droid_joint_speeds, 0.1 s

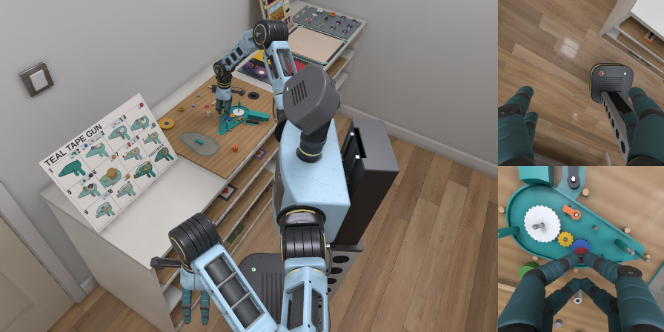R joints -21 137 -41 98 -22 39 62, 321 -574 60, 0 0 -100, 17 99 0, 3, tips 18 -9 131, 19 10 131, -19 5 131, -19 -7 130. L joints 169 85 -131 127 -62 115 -44, 302 329 297, 0 0 -100, 0 -100 0, 112, tips 19 66 131, 19 -66 131, -19 -66 131, -19 66 131. Torso joints 648. Base. Camera 227 640 1064, -2 -66 -75, -100 -3 6

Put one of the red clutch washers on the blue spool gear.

[-0.05, -0.03, 0.02, 0.00, -0.01, -0.05, 0.01, 1.00, 0.000, 0.000, 0.000, 0.000, 0.000, 0.000, 0.000, 0.000, 0.000, 0.000, 0.000, 0.000, 0.00, 0.00, 0.00, 0.00, 0.00, 0.00, 0.00, 0.00, 0.000, 0.000, 0.000, 0.000, 0.000, 0.000, 0.000, 0.000, 0.000, 0.000, 0.000, 0.000, 0.000, 0.000, 0.000, 0.00]
